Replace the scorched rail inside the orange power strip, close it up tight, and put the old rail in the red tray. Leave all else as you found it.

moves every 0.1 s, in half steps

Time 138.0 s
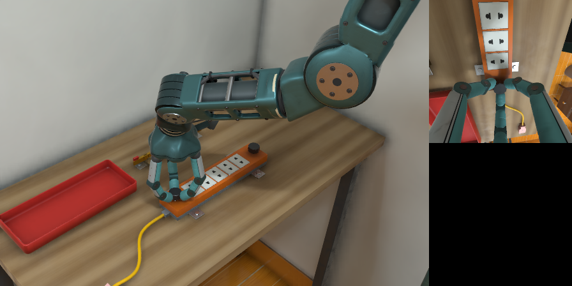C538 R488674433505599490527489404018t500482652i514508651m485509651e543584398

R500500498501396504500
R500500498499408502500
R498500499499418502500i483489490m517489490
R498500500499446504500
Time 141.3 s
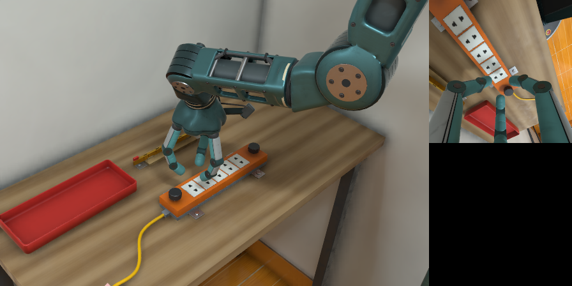C538 R497665441495599490459489410037t500473652i523513652m477514652e547585399

R525496525500612498500
R527498524500612498500
R527498524500612498500
R527498524500612500500
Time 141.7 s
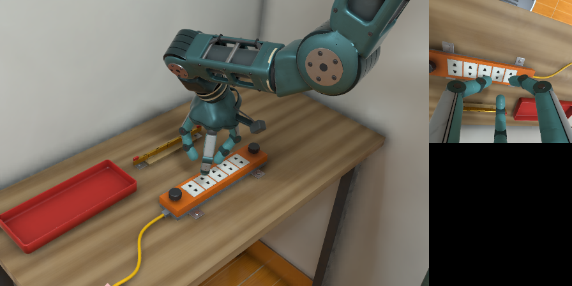C538 R503665446490599496407489466037t500473652i523513652m477514652e542584404

R527498524500610500500
R527498524500610498500
R527500524500612498500
R525500525500612500500
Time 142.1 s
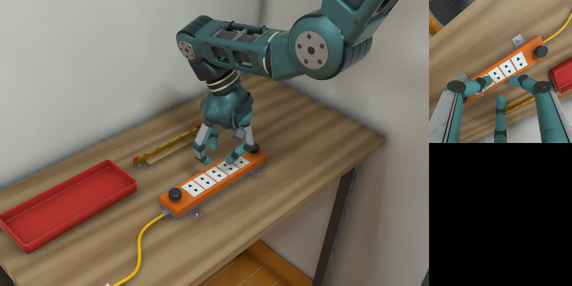C538 R508664451490599504410489542037t500473652i523513652m477514652e540582411

R525500527500612500500
R527500526500610500500
R527502524500610498500
R527502524500612500500
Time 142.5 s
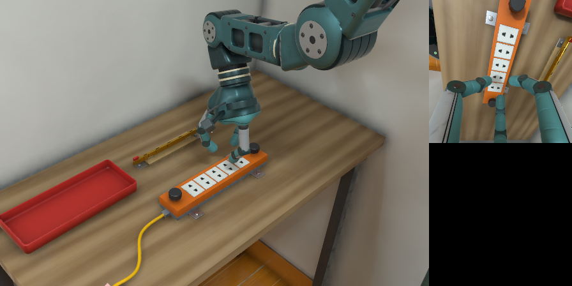C538 R513665457496599510466489593037t500473652i523513652m477514652e543581416

R525502527500612500500
R527504526500612500500
R527504524500610500500
R527504524500612500500
